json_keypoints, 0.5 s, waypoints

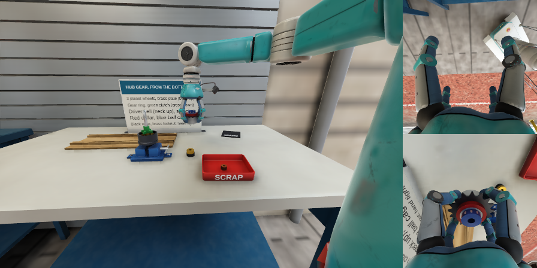R 526 -409 110, 0 0 -100, -8 100 0, 49, tips 0 -30 123, 32 0 123, 0 32 123, -30 0 122. L 472 249 130, 0 0 -100, 0 -100 0, 126, tips 0 73 123, 73 0 123, 0 -73 123, -73 0 123. Base. Head -46 18. Camera 142 -67 217, 66 -68 -32, -72 -70 0
{"right": {"points": [525.5, -409.6, 229.6, 528.4, -443.5, 109.5, 522.8, -374.9, 109.7], "thumb": [0.0, -29.8, 122.6], "index": [31.6, 0.0, 122.7], "middle": [0.0, 32.4, 122.9], "ring": [-30.3, 0.0, 122.3]}, "left": {"points": [471.8, 248.9, 250.3, 471.6, 175.9, 130.3, 471.6, 322.0, 130.3], "thumb": [0.0, 72.7, 123.1], "index": [72.8, 0.0, 123.1], "middle": [0.0, -72.8, 123.1], "ring": [-72.8, 0.0, 123.1]}, "base": [0.0, 0.0, 0.000], "head": [-0.798, 0.320]}

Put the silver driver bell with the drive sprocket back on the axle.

{"right": {"points": [533.0, -362.2, 316.2, 535.1, -388.7, 196.1, 530.8, -335.0, 196.3], "thumb": [0.0, -17.7, 118.9], "index": [13.6, 1.0, 116.7], "middle": [0.0, 13.2, 116.4], "ring": [-14.3, 1.0, 117.3]}, "left": {"points": [471.3, 249.1, 250.6, 471.2, 176.0, 130.6, 471.1, 322.1, 130.5]}}
